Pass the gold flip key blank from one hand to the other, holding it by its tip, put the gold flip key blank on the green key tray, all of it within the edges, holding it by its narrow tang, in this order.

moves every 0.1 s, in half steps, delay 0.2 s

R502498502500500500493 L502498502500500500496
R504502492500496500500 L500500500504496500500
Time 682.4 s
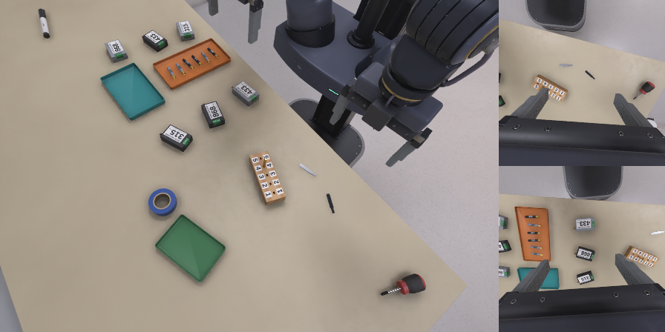C563 R495598384500600500571500430110e512529460 L554602315500600500571500430110e618530358

R510508474500488500486 L496504498508490500491
R518516452500476500500 L492510494514482500500
R525524434500468500478 L490514492520476500495
R529528424500464500500 L488516490526472500500
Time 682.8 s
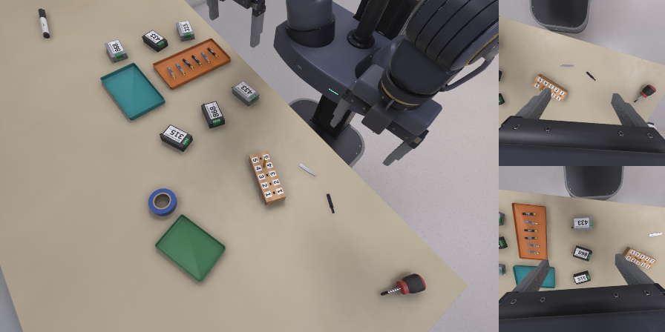C563 R496600380500600500575500434105e512530457 L553603315500600504574503433101e617530357

R531530418498462500493 L486518490528472500496
R531532418498460500500 L484516490526472500500
R531534420500460500493 L486514490526470500495
R529536422500460500500 L486514490526470500500
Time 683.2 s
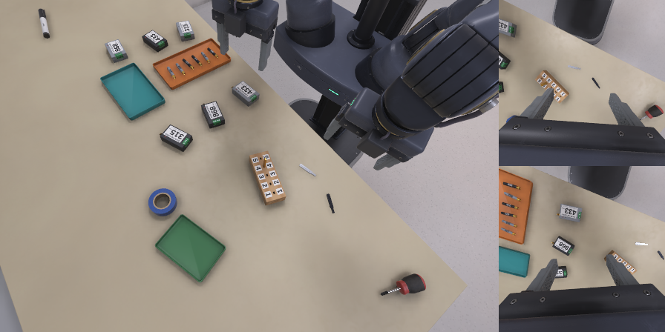C563 R501606364500600500590500455081e508534443 L550606312498598522586513450093e611533351

R531538420498460500493 L484516490528470500496
R529540422498460500500 L482516490528470500500
R529544424498460500492 L482514490528468500495
R527548428498460500500 L484514488526470500500
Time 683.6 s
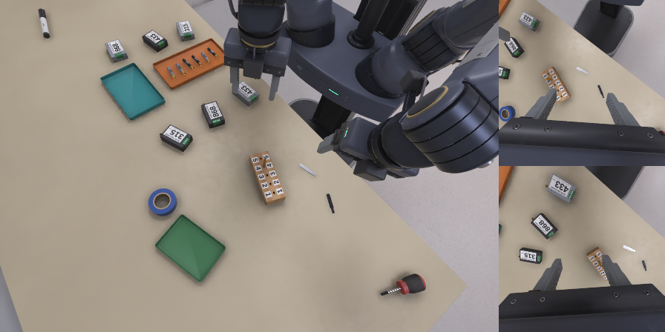C563 R507613348500600500598500482067e507541427 L547609310491592539594520472084e606538344

R525554430498460502493 L484514488526470502496
R523556440498462502500 L484514488524472502500
R518560452500466500493 L484512490524472500495
R512556466500472500500 L486508492520476500500
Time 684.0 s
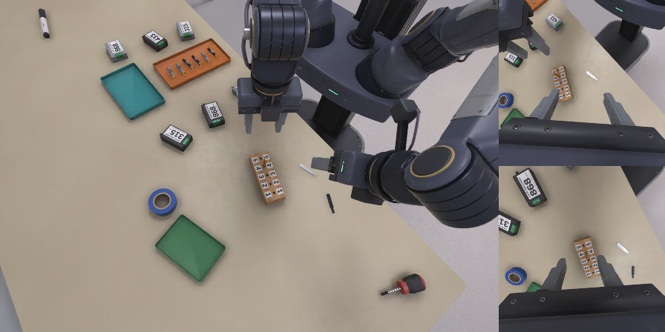C563 R513624333500600500599500511052e508551412 L543613307481583552597524497075e603545337

R506548482498478500500 L490506494516482500500
R504528494498486500500 L494502498508490500500
L496500502
L498498504500500500500
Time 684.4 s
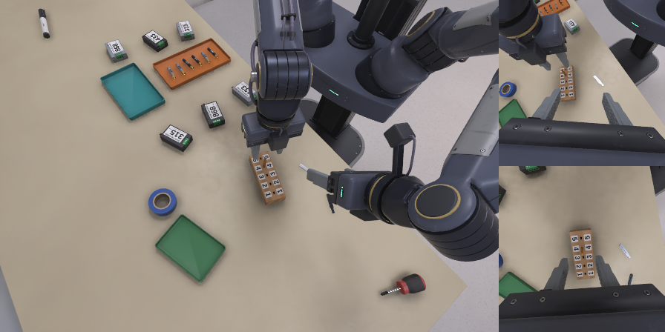C563 R515635326500600500596500529045e510559403 L541615305473575560596523515070e602549332

R498496504498500500500
hold
R500498502
hold
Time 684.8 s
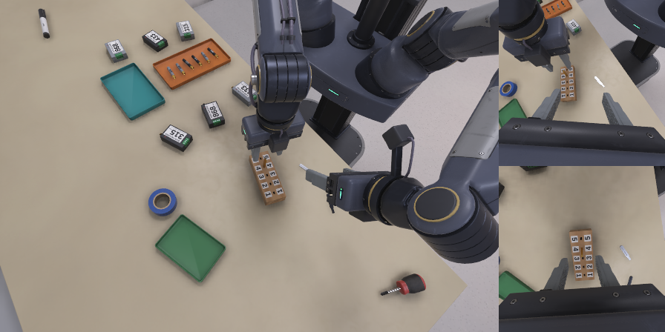C563 R515635326500600500595500531045e509560403 L541615305472575560596523516070e601550332

hold
R500498504
R500498506 L502498506
hold
hold
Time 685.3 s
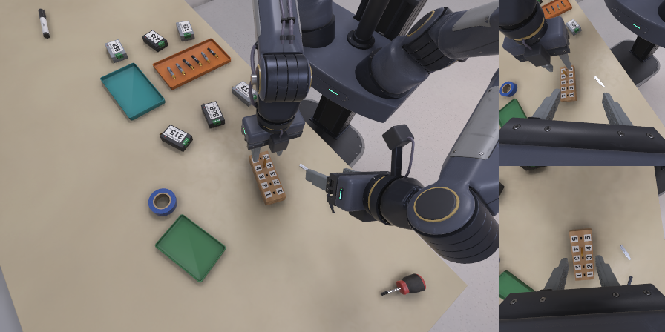C563 R515635326500600500595500531045e509560403 L541615305472575560596523516070e601550332

hold
R500514502500500500480
R500528502500500500471
R500536502
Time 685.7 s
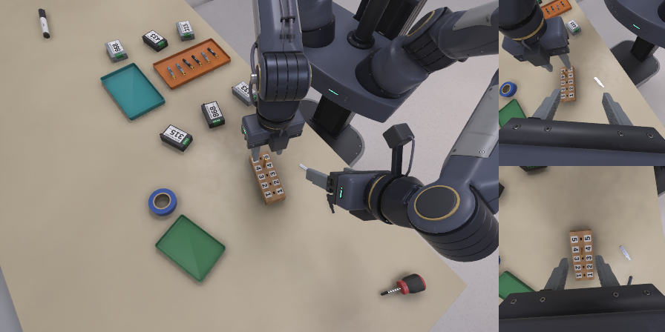C563 R515635326500600500595500531045e509560403 L541615305472575560596523516070e601550332

R500532502
R500526504
R500516504
hold
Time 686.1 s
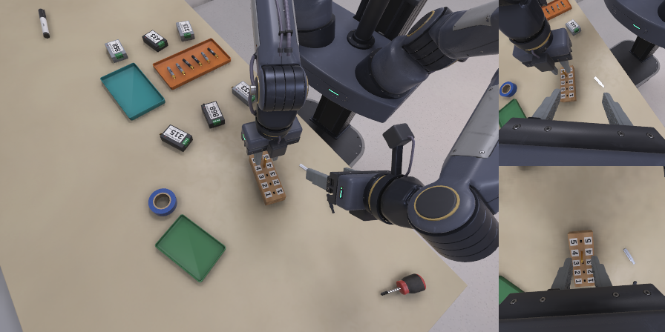C563 R515642326500600500595500531024e508562402 L541615305472575560596523516070e601550332

hold
hold
R500498502500500500484
hold
hold
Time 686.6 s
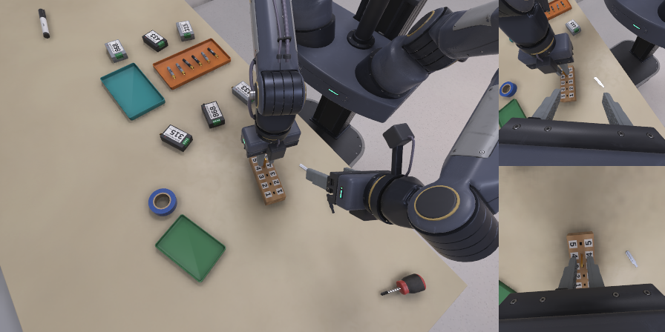C563 R515644326500600500595500531016e508562401 L541615305472575560596523516070e602550332

hold
hold
hold
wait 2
R500480502 L496500502502496500496
